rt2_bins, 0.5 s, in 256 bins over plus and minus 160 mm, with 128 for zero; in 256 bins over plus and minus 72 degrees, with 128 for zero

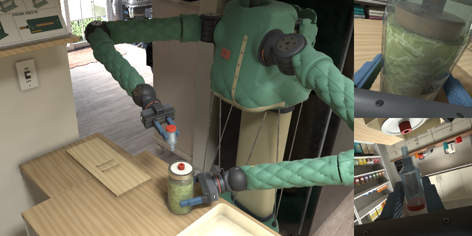R 652 246 280, 9 95 -28, -99 12 9, 30. L 643 297 62, 89 -42 -19, -43 -90 0, 91. Base. Camera 1210 1044 874, -52 -71 -48, -81 58 2

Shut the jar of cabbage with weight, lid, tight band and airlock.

0 122 158 109 128 121 136 254 128 127 128 128 128 128 93 128 128 128
